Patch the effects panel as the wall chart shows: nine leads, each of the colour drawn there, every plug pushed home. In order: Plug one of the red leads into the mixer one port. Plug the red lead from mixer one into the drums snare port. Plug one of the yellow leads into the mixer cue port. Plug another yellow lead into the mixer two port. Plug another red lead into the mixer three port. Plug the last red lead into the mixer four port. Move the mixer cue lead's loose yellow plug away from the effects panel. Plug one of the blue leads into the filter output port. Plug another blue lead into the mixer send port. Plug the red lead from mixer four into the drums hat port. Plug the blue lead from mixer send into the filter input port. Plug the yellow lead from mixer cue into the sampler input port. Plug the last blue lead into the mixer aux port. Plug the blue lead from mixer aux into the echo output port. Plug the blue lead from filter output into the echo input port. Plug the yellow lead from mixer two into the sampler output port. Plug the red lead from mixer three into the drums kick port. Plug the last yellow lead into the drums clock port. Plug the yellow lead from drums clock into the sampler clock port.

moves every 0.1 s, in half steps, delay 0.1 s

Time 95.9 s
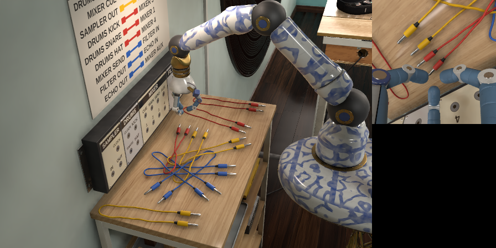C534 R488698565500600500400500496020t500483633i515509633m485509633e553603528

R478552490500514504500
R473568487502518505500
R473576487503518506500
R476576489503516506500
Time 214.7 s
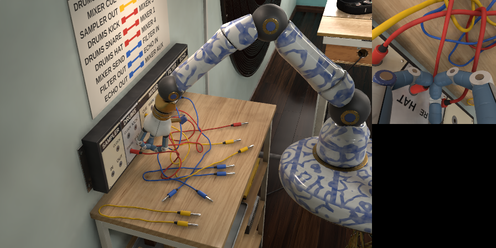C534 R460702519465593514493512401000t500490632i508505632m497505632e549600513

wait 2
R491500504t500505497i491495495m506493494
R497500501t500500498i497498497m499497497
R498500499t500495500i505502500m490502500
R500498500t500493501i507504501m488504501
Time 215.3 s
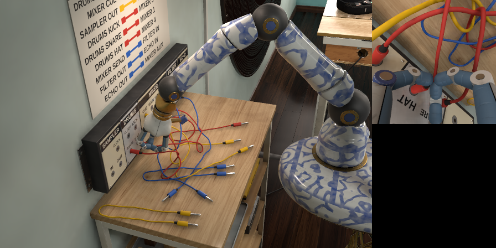C534 R460702519464592514493512401001t500489632i508505632m497505632e550600512

R504494500t500494501i508505502m487504501
R510490499i506504502m493503501
R511484497t500499500m498501500
R509482496500502500500i501500500
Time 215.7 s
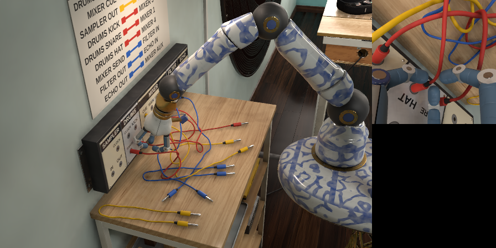C534 R461701519465593514493512401020t500482633i516509633m484509633e551599512

R516480493499508497500i499499500
R523476488499518497500
R529476485498538496500
R530480483497558494500
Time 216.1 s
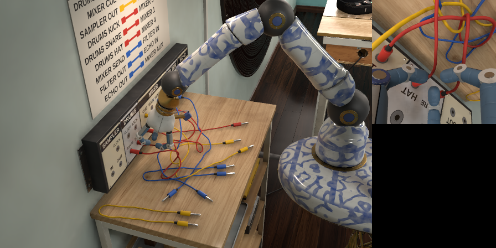C534 R464697517466593515487511402020t500482633i516509633m484509633e554595510

R531484481495578493500
R531486478495590493500
R532490477494598494500
R532492477492600493500
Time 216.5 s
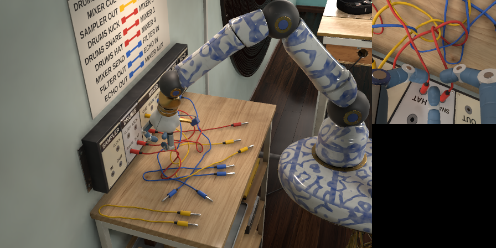C534 R471693513480595525441509420020t500482633i515509633m484509633e554594501

R531494478491600495500
R532496477489598499500
R532498477490598501500
R530498476490598501500
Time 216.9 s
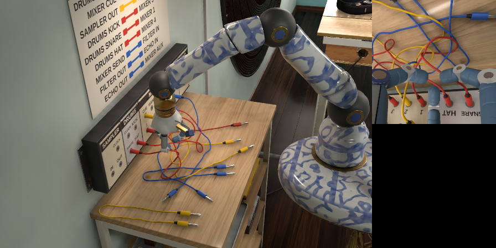C534 R478692508501597525403507478020t500482633i515509633m484509633e551597495

R529500473492598502500
R531502474493598505500
R531502474493598508500
R529502473493598508500
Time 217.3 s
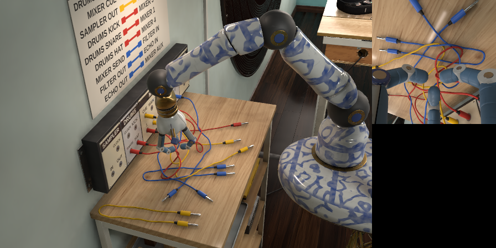C534 R485692503513598514411505546020t500482633i515509633m484509633e551597493

R528504470495598509500
R527504469497598510500
R527506469500598509500
R525508468501596510500
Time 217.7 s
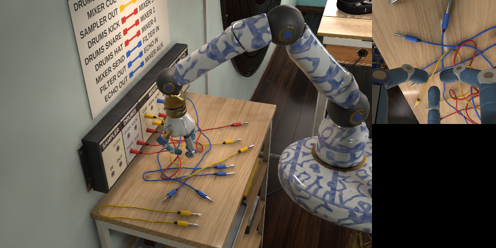C534 R491693496511599501462503592020t500482633i515509633m484509633e556593490

R522512466504598509500
R522512466504596509500
R516514472505588507500
R512514479506576506500
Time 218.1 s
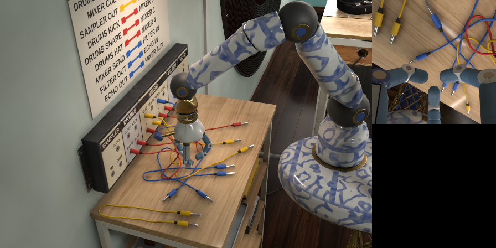C534 R496695489504600498530501595020t500482633i515509633m484509633e562590485

R506514485505554503500
R502510492503534502500
hold
R500502500500504500500
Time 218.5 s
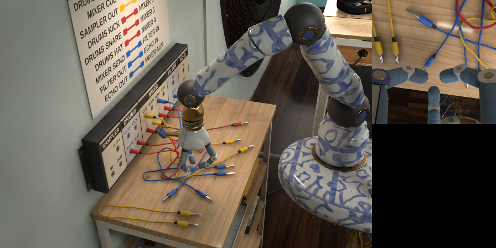C534 R497698486500600500567500575020t500482633i515509633m484509633e564590480

hold
hold
R501512503
R499528506500496500500
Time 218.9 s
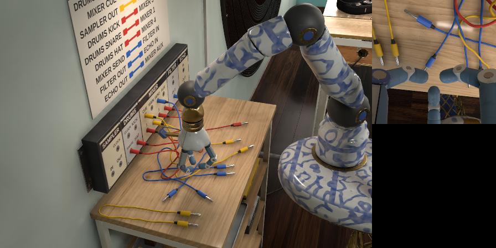C534 R497698486500600500568500573020t500482633i515509633m484509633e564590480

R498552508500494500500
R497568510500490500500
R499576511500490500500
R499576511499492502500
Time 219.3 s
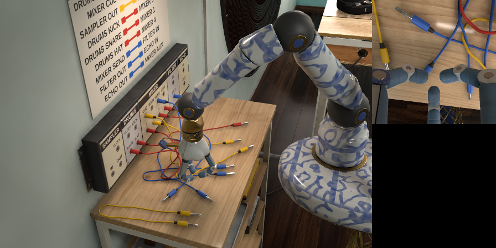C534 R496710487501600500564499577020t500482633i515509633m484509633e559594480

R498566508
R498552503
R499536502
R502522501
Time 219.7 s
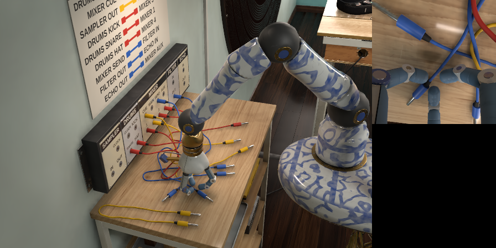C534 R496723489500600500562500578020t500482633i515509633m484509633e551600480

R502508501500498500500
hold
hold
R500502500t500503500i497499500m502499500
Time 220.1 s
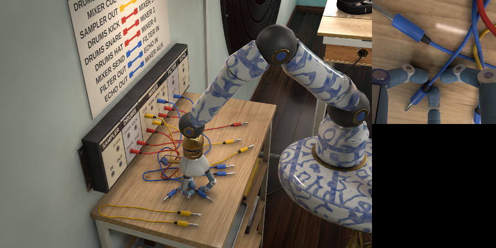C534 R496725489500600500561500579020t500482633i515509633m484509633e549602480

R500504500t500505500i495498500m504498500
Rm504498500
R500502500t500504500i496498500m504498500
Rt500504500i496497500m504498500
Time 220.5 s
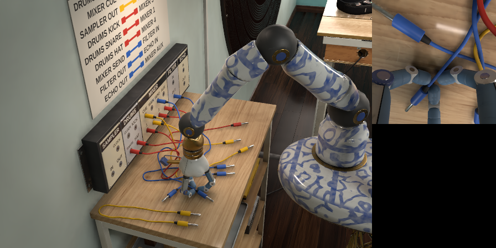C534 R496725489500600500561500579011t500487632i511507632m488507632e549602480

Rt500504500i496497500m504497500
Rt500504500i496497500m504497500
R500500500t500500499i495497500m504497500
R500496500t500500499i500499499m505496499
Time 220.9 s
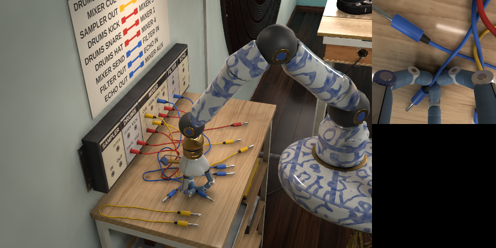C534 R496725489500600500561500579007t500489633i510506634m491506633e549602480

R500488500m505496499
R502474501m505496499
R500462500m505496499
R500464500t500501499m506496498
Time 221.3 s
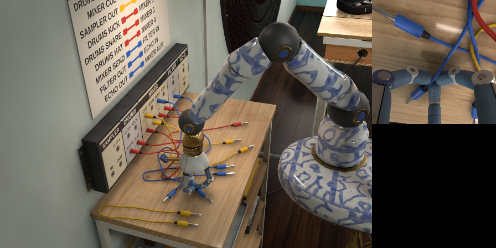C534 R496721489500600500561500579005t500487633i509506633m494504634e551600480

R500472500t500503499i498498499m503497497
R500484500t500505497i495497497m506496494
Rm505496494
Rm505496495
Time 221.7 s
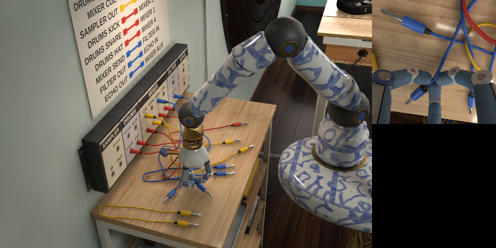C534 R496716489500600500561500579003t500488633i508505632m496504634e554597480

hold
hold
hold
hold
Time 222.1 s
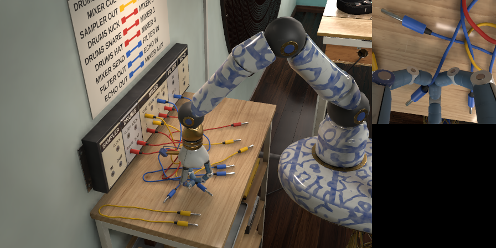C534 R496716489500600500561500579002t500488632i508505632m496504633e554597480

hold
R496490500
R490476501500498500500
R480452503500486500500
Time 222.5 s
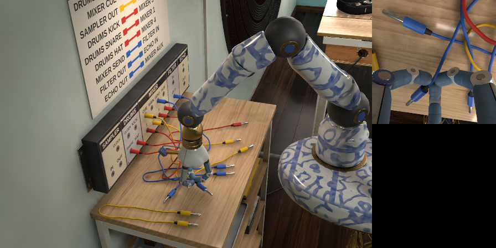C534 R495715489500600500561500579002t500488632i508505632m496504633e554597480

R472434505498470499500
R467420509499448497500
R468414516499428497500t500504498i496497497m505495495
R470412524498412496500t500505497i495497496m506495494
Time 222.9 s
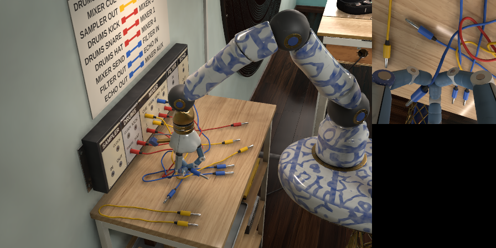C534 R490701490501600500538500593002t500488632i508505632m496504633e557594483

R474412534498404495500t500506497i494496496m507494494
R480416544498402495500i493496495m508494493
R484422553500402496500t500507496i493495494m509493492
R492428562501402494500i492495494
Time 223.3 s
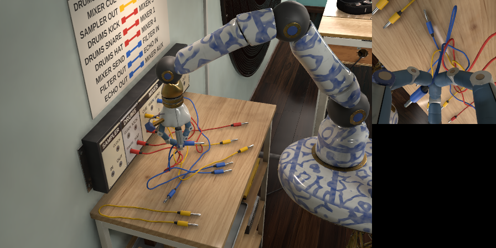C534 R485683498504600501471500596001t500489632i507505632m496504633e558592491

R499436571503402495500
R507444577503402495500
R513452583504400498500
R520462587504400498500
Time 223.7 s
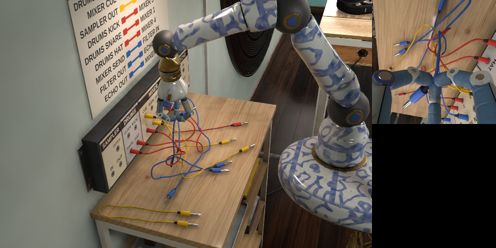C534 R485670513505600506415501553001t500489632i507505632m496504633e560590499

R523470589504400498500
R526478591505402498500
R528486592505402498500
R531492591506400501500
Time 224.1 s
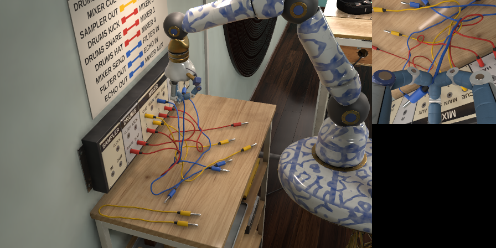C534 R490664532499599510401501485001t500489632i507505632m496504633e567586506

R533500592506400501500
R534506593505402503500
R534512590503404502500
R532520589503416502500
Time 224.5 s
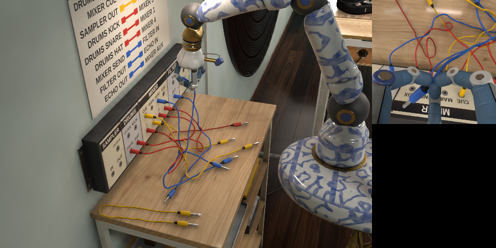C534 R496665551490599510435501424001t500489632i507505632m496504633e574584513

R530528588503432502500
R527536587503454502500
R523542585502474501500t500501500i498498499m503497498
R519552580502488501500t500504498i495496496m506495495
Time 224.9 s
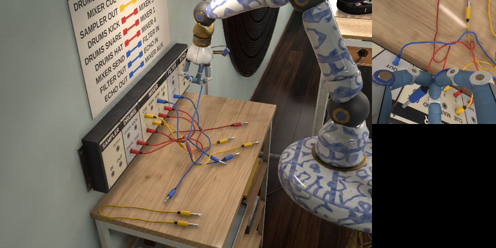C534 R501671569485599506472502404001t500489632i507505632m496504633e576585522

R513558574t500507496i492494493m509493492
R507556561
R501550547
R499536530t500506497i493495495m508494493
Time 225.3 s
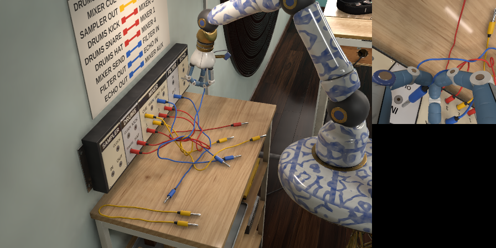C534 R503683584485599506476502403001t500489632i507505632m496503633e572591532

R499522518t500505497i494495495m507495494
R501510507t500503498i496497497m504496496
hold
hold
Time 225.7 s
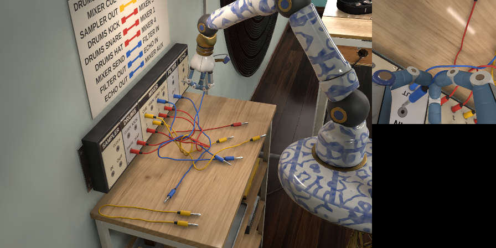C534 R503687587485599506475502403001t500488632i507505632m496504633e570594536

R500498500
hold
hold
R493498501498496496500
R485498503498492492500
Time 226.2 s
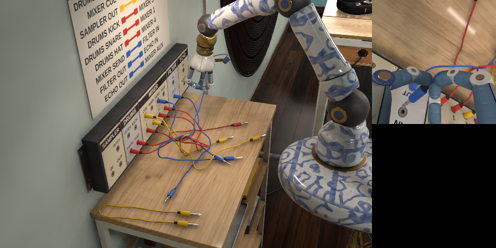C534 R503687587485599506475502403001t500488632i507505632m496504633e570594535

R476498505498490492500
R472500505498490492500
R475500507498492495500
R477500508
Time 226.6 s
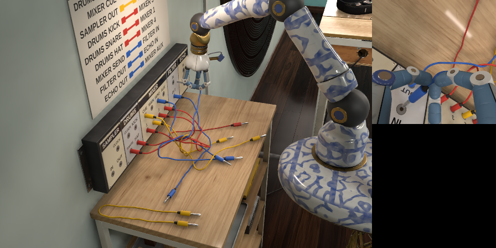C534 R499687588490599504481502402001t500488632i507505632m496504633e566598538

R482498508502498504500
R482498508504498509500
R481500510506496513500
R479500509506496513500
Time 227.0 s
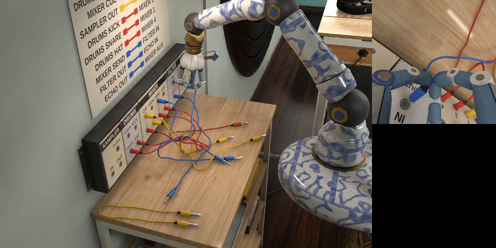C534 R495687589489599504484503401001t500488632i507505632m496504633e563600539

R476500509506496510500m505496496
R475502511t500504498i495496496m506495495
R475500511t500505497i494495495m507494494
R473498510t500506497i492494495
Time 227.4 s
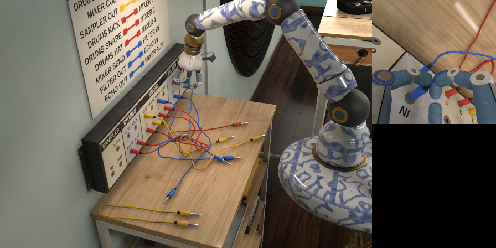C534 R491687591482598507486505401002t500489632i508506633m497505633e563601540

R473498510i491494494m507492493
R479500509t500507496i490494493m508491492
R485500505
hold
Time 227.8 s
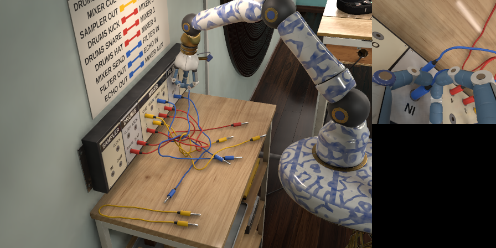C534 R488687592482598507486505401002t500489632i509505633m498506633e561603541

hold
R492498502499500502500t500505497i491495494m506493493
R497498501t500501499i497498497m499498497
R500500500t500495500i504502499m490502499
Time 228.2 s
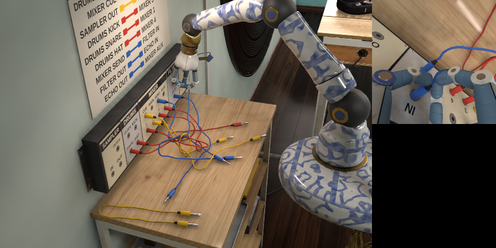C534 R488687592481598507486504401002t500489632i509505633m498506633e562603541

R500498500t500494500i506503500m487504500
R504492498t500494500i506503500m488503500e498494492
R511486497i505502501
R517478494t500499500m497500500
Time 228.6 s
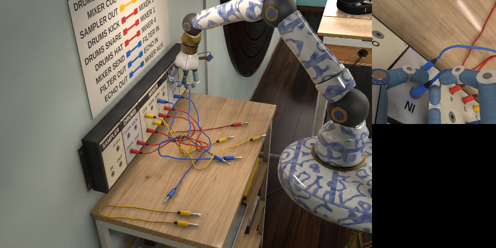C534 R488686591481598507486504401018t500482632i513509631m486509632e562602540

R526472492500502500500i504501501
R543470481499514497500m501500500
R562470468499528497500i499500500
R574480459498550496500i498499500
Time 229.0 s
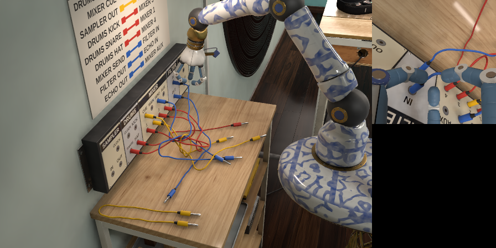C534 R496681589482598508479505402021t500482632i517510633m484509632e566596536

R579490455496570495500
R580502453494584494500
R579510450492590493500
R577516449492594493500
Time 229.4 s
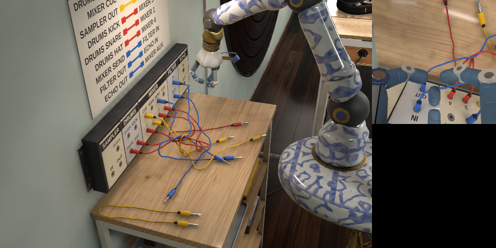C534 R512680580490599513434503425020t500482632i515509633m485509632e575586525

R574518450491594495500
R573522449490596497500
R571526448489596499500
R571530448491594500500
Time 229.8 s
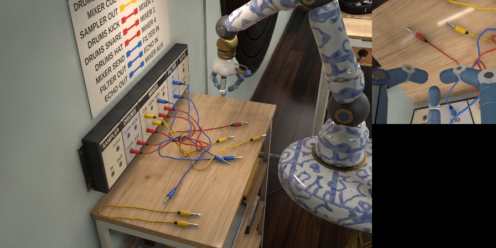C534 R528684569499599510402501482020t500482632i515509633m485509632e580582516

R569532447491594500500
R567534446492594502500
R563536450494592503500
R555536455494584503500
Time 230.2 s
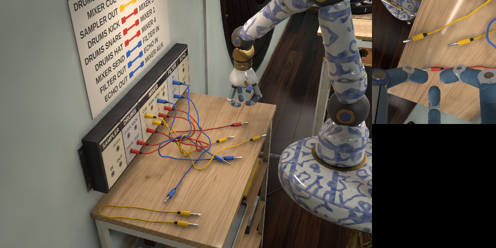C534 R542691558502600504412500548020t500482632i515509633m485509632e586579512

R543532465495574504500
R527526476498552503500
R516518488499532502500
R507510495497516501500
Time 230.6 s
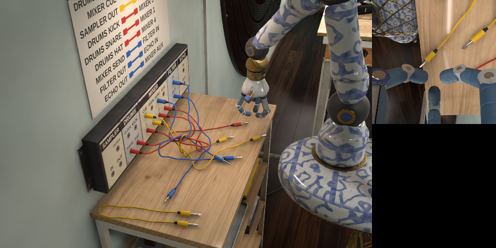C534 R550697552500600501443499582020t500482632i515509633m485509632e590578510

hold
R500500500500500500500
hold
hold
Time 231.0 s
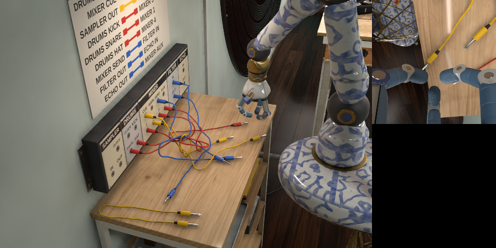C534 R550698552500600500447500585020t500482632i515509633m485509632e590578510

R496512500
R489528499500502500500
R483550497500506500500
R481568496500508500500
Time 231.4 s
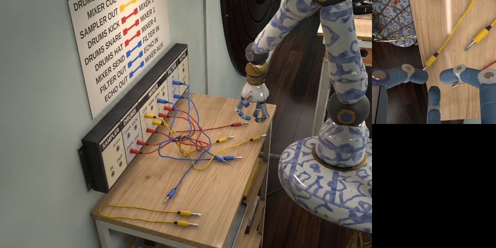C534 R549702551500600500447500585020t500482632i515509633m485509632e587579511

R481576496500508500500
R481576496500506500500
R488566498
R492554498
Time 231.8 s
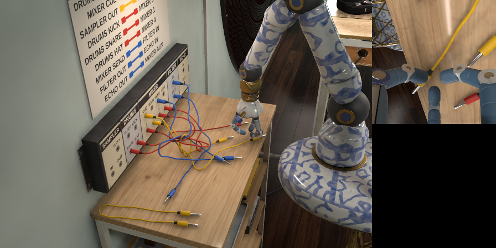C534 R545718551501600500452501588020t500482632i515509633m485509632e573585517

R496536500
R498520499
R500508500
hold
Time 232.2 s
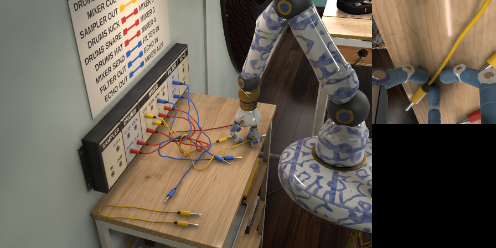C534 R544725550500600500452500588020t500482632i515509633m485509632e567589522

R500500500
hold
hold
hold
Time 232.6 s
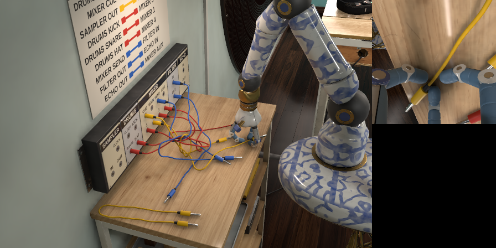C534 R544725551500600500452500588020t500482632i515509633m485509632e567590522

hold
R500500500i499499500
R500502500t500504500i496498500m503497500
Ri496498500
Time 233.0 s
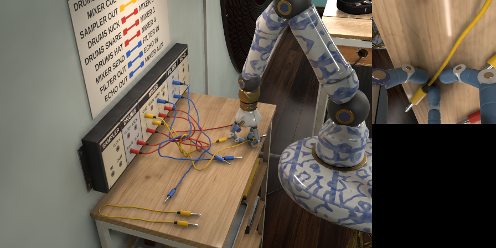C534 R544725551500600500452500588019t500482632i515508633m485509632e567590522

Rt500504500i496498500m504498500
Rt500504500i496498500m504498500
Rt500504500i496498500m504498500
R500498500t500504500i496497500m504498500
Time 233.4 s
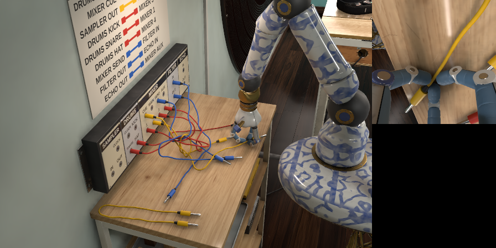C534 R544725551500600500452500588009t500487632i510506633m490506632e567590522

Rt500505500i496497500m504497500
R500494500t500505500i495497500m504497500
R500486500t500500499i499499499m505496499
R500472500t500500498m506496498
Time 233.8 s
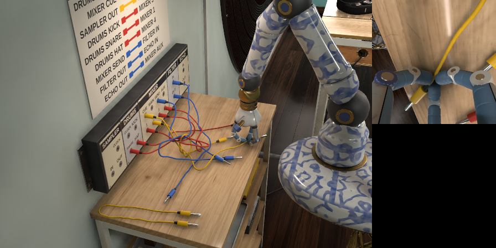C534 R544724550500600500452500588005t500489635i509505635m492506635e567589522

R500462500m506496498
R500464500m506496499
R500474500t500503498i498498498m503498497
R500486500t500506496i494496496m506496494
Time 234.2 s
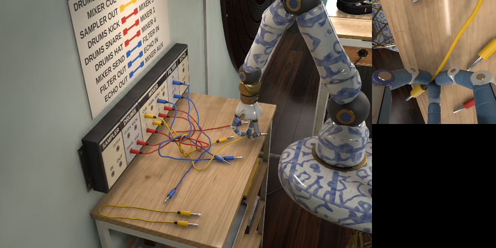C534 R544717551500600500452500588003t500487634i509505633m495503635e571586518

Rt500509494i491495493m509495491
Rt500508495
Rt500505497i495497497m505496495
Rt500504498i496498498m504496497
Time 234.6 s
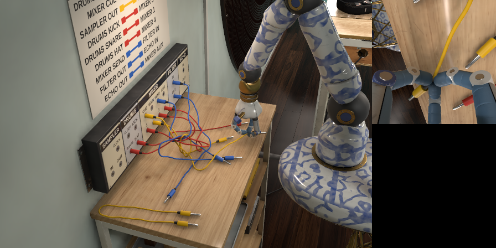C534 R544716550500600500452500588001t500489633i507504632m496504633e573585517

hold
Rm504496496
Ri496497497
R495494502
R489486503
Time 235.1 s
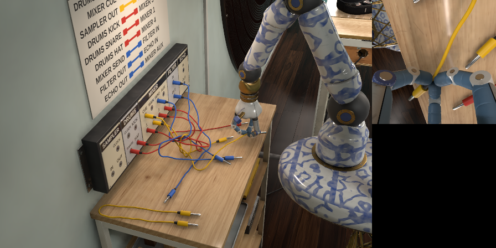C534 R544716550500600500452500588001t500489633i507505632m496504633e573585517

R474474497500494500500
R458460485501484498500
R444452466502472497500
R439454445502458497500
